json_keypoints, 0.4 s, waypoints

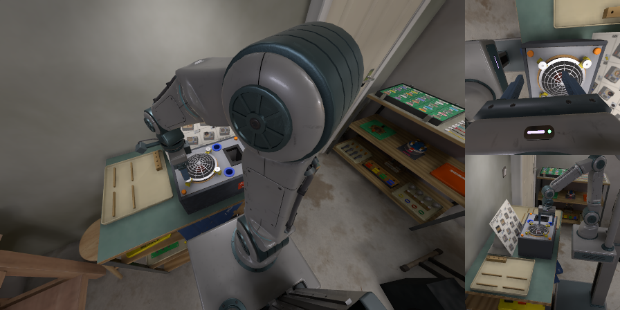R 370 145 1125, -1 1 -100, 100 3 -1, 80. Base. Camera -7 118 1598, 58 -27 -77, -42 -91 0
{"arm": {"points": [370.7, 143.8, 1245.3, 320.2, 143.0, 1125.6, 419.8, 146.1, 1125.0]}, "base": [0.0, 0.0, 0.000]}

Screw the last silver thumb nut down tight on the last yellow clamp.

{"arm": {"points": [371.7, 143.8, 1279.3, 320.8, 142.9, 1159.8, 420.4, 146.0, 1158.9]}, "base": [0.1, 0.0, 0.000]}
